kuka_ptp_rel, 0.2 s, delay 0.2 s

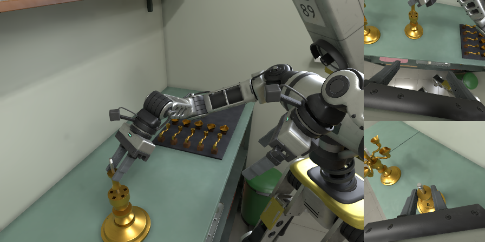R joints 62 31 -45 97 -138 81 29, 608 -139 224, 68 19 -71, 28 -96 0, 31. L joints 115 46 -76 137 -80 74 -132, 313 47 326, 37 -44 -82, -76 -65 0, 110. Torso joints 416. Base. Camera 593 381 665, -27 -81 -52, -94 34 -3

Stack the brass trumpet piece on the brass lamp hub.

R: PTP_REL {A1 -0.20, A2 -0.03, A3 -0.12, A4 -0.23, A5 -0.15, A6 -0.37, A7 -0.05}
R: GRIP(20.9)
L: PTP_REL {A1 -0.02, A2 -0.02, A3 -0.02, A4 -0.05, A5 -0.01, A6 0.00, A7 -0.03}
